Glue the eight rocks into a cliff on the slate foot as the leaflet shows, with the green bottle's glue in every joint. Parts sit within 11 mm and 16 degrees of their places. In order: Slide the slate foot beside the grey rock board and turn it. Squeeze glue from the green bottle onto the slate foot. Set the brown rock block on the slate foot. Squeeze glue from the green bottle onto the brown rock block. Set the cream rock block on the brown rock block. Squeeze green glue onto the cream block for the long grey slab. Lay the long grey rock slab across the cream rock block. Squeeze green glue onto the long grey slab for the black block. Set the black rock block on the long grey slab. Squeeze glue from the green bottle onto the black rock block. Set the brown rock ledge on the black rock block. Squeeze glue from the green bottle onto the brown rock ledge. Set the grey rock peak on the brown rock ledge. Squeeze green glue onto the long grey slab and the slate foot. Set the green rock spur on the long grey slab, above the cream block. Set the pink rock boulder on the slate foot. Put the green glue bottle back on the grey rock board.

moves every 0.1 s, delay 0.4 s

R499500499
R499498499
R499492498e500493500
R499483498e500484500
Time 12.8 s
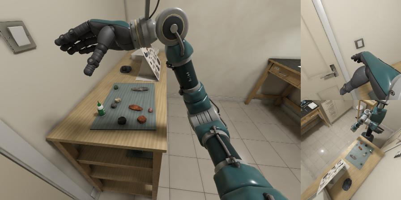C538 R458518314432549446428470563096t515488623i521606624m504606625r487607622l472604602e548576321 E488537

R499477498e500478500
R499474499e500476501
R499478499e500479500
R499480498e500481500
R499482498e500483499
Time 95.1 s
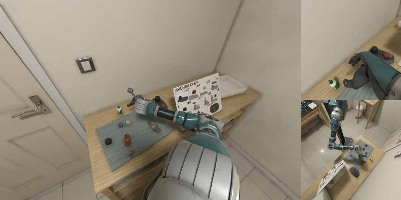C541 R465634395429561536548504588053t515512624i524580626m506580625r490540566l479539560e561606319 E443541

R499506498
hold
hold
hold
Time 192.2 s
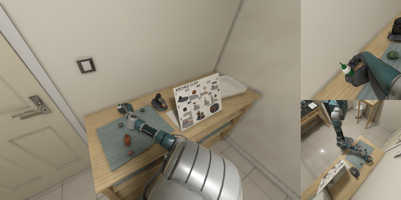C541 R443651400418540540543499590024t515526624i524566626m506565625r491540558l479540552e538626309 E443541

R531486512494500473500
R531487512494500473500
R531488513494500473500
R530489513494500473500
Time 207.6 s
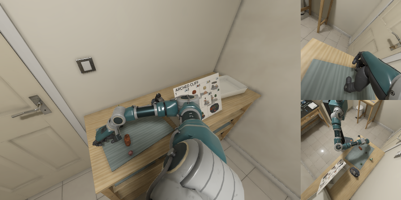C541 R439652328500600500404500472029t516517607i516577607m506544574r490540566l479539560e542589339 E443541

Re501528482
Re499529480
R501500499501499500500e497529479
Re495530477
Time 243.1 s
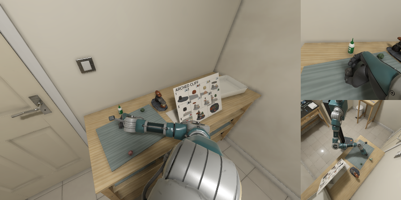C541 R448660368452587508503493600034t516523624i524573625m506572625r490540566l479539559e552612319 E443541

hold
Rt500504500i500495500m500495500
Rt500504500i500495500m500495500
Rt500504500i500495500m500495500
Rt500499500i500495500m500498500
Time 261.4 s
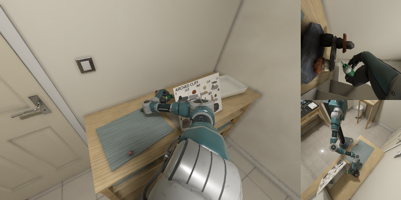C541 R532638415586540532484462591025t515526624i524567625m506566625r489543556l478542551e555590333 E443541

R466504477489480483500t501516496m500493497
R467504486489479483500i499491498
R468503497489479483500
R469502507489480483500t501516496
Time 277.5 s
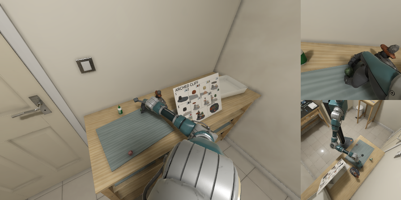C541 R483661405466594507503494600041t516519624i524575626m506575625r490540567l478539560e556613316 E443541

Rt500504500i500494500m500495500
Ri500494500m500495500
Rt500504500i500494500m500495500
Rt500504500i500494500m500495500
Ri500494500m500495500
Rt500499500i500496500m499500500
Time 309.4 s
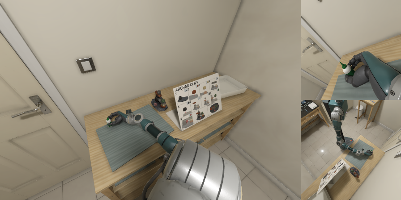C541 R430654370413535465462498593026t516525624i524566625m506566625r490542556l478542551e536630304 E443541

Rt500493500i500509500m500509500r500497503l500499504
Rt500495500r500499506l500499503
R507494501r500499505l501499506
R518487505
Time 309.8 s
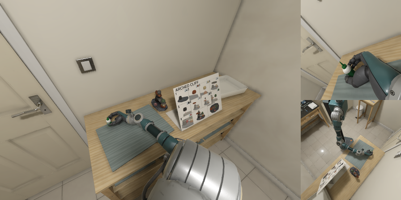C541 R430654370413535465462499593030t515523624i524568625m506568625r490542556l478542551e537629304 E443541

R524475507r500500502
R523464506r500500502l500500502
R515456499r500500502
R505453489r500500502
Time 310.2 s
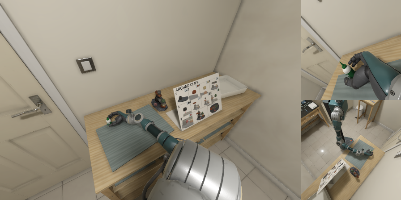C541 R431654370413535465462499593045t515517624i524577625m506577625r490540561l478540555e538629304 E443541

R497453482r500500502
R493454480
R493454481l500499500
R494453481
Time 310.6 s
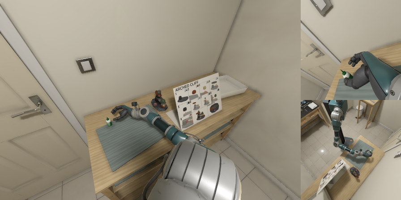C541 R439640372413535466463499593046t515516624i524577625m506577625r490540564l479540559e549623307 E443541

R495459481
R495469482
R496481487
hold
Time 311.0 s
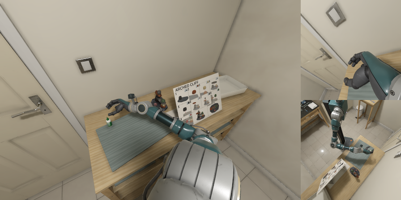C541 R438621365413536466463498593046t515516624i524577625m506577625r490540566l478539559e557615312 E443541

hold
hold
hold
hold
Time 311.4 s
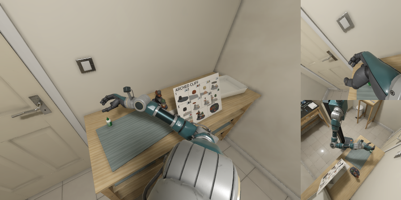C541 R436607359413535466463498593046t515516624i524577625m506577625r490540566l478539559e557614314 E443541

R499500498
hold
hold
hold
hold
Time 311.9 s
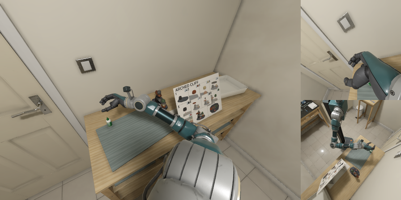C541 R436607359413535465462499593046t515516624i524577625m506577625r490540566l478539559e557614314 E443541

hold
hold
hold
hold
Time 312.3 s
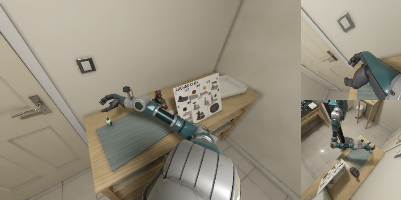C541 R436607359413535465462499593046t515516624i524577625m506577625r490540566l478539559e557615314 E443541

hold
hold
hold
hold
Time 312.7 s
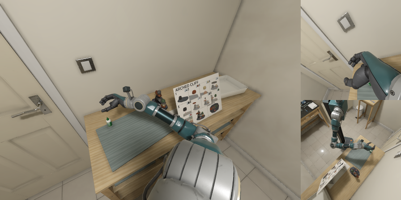C541 R436607359413535465462499593046t515516624i524577625m506577625r490540566l478539559e557615314 E443541

done
